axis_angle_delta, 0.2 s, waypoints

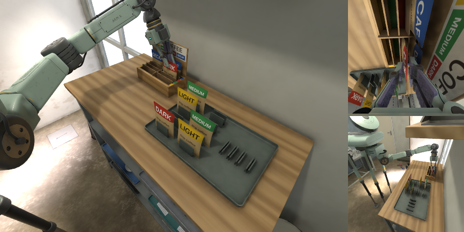R 847 4 134, 5 -40 -91, 97 -18 13, 13. Base. Camera 268 -412 502, 59 39 -71, 56 -83 2

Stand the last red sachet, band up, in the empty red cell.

position: -0.5 0.0 3.6
base: 0.0 0.0 0.0
